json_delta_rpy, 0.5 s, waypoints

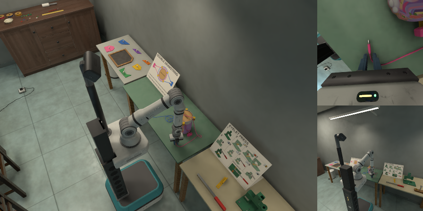R 418 -102 12, 0 0 -100, 92 -38 0, 15. Base. Camera -224 -936 1718, 33 57 -76, 86 -52 -2

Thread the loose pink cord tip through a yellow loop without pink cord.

{"arm": {"position": {"x": 0.1, "y": 0.0, "z": -0.2}, "rotation": {"roll": 0.0, "pitch": 0.0, "yaw": 0.1}, "grip": 0.00}}
